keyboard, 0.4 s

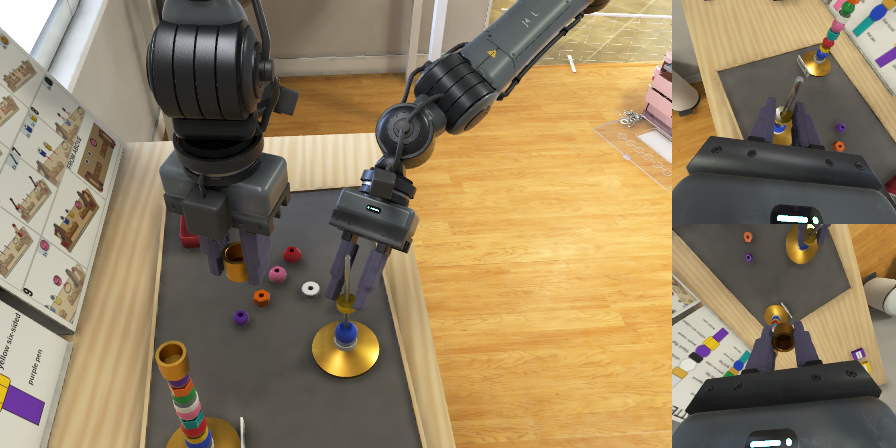R -90 453 398, 0 100 0, 95 0 -31, 29. L 16 612 485, -35 62 -70, -90 0 44, 26. Base. Camera 738, 0 71 70, 100 0 0

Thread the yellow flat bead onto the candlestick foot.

R> x29 L> a1 f39 z15
